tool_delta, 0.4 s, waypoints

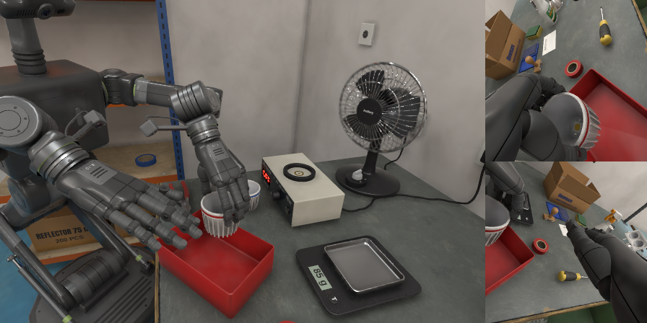R -154 305 322, 21 98 -5, 94 -21 -28, 28, tips 55 104 74, 26 140 101, 4 153 102, -17 142 102, -40 122 85. L -48 352 452, 0 100 0, -61 0 79, 72, tips 14 -5 124, 22 -91 126, 4 -94 125, -13 -90 122, -28 -89 109. Camera 512, 0 47 88, 100 -1 0

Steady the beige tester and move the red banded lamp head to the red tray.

R479495492501499504501t500500500i500503496m500500501r500503496l500500500 L528494512500500503485t504443483i497533496m501520497r502510500l500500500
